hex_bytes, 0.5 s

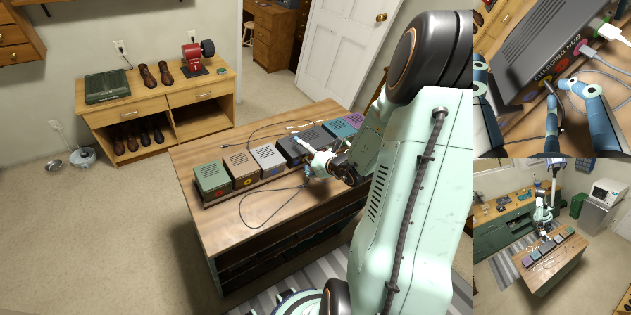R 274 611 520, -16 70 70, 56 65 -52, 80, tips 0 -105 133, 17 10 147, -17 10 147. Base. Camera 1527, 0 75 67, 100 0 0

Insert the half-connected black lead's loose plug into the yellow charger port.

8075B73C59597ED4AA6F08007F47F8800800800800800800800800800
